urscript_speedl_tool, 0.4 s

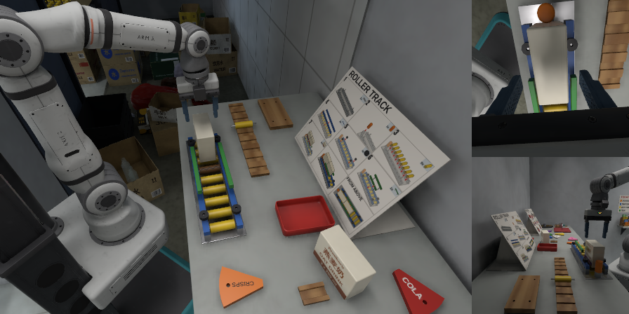R -108 507 713, 1 100 0, 98 -1 22, 74. Base. Camera 683, -1 69 72, 100 1 0

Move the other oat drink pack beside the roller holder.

speedl(in_tool([0.000, -0.001, 0.039, 0.00, 0.00, 0.00]), a=5)
rq_move(84)
set_base([0.000, 0.000, 0.000])
